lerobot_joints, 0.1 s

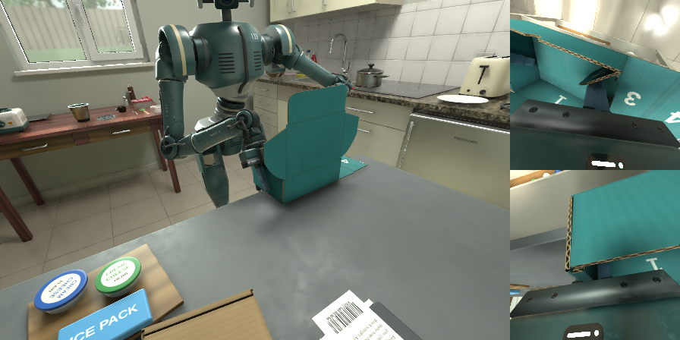R joints 13 15 -36 114 1 -91 38, 452 -109 829, 52 1 -85, -1 100 0, 9. L joints 46 43 -65 113 61 -70 63, 416 91 848, 16 -38 -91, 1 92 -39, 0. Torso joints 411. Base. Camera 948 -443 1203, -76 44 -47, 52 85 -4
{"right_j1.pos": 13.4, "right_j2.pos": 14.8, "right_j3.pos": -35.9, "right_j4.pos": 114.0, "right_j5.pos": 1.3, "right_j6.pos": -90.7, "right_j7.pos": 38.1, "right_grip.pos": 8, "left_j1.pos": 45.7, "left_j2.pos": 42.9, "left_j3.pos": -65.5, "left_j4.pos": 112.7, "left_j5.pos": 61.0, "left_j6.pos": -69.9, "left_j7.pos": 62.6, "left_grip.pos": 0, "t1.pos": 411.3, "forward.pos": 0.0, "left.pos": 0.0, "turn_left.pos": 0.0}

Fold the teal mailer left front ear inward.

{"right_j1.pos": 12.7, "right_j2.pos": 15.0, "right_j3.pos": -36.3, "right_j4.pos": 112.3, "right_j5.pos": 0.2, "right_j6.pos": -88.1, "right_j7.pos": 38.8, "right_grip.pos": 6, "left_j1.pos": 43.5, "left_j2.pos": 48.1, "left_j3.pos": -64.2, "left_j4.pos": 115.5, "left_j5.pos": 54.4, "left_j6.pos": -65.6, "left_j7.pos": 63.5, "left_grip.pos": 0, "t1.pos": 410.5, "forward.pos": 0.0, "left.pos": 0.0, "turn_left.pos": 0.0}
